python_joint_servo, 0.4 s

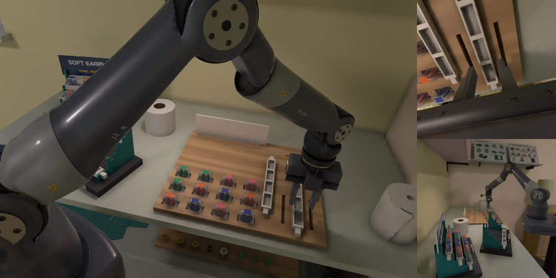R joints 38 58 65 0 57 -55, 501 -340 808, 0 1 -100, 29 -96 -1, 36. Torso joints 463. Base. Camera -40 -365 1320, 72 39 -58, 50 -86 5
arm.servo_j([0.658, 1.004, 1.139, 0.005, 1.002, -0.954])
arm.gripper.move(0.036)
torso.move(0.463)
base.move(0.000, 0.000, 0.000)

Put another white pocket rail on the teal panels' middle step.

arm.servo_j([0.658, 1.000, 1.147, 0.005, 0.998, -0.954])
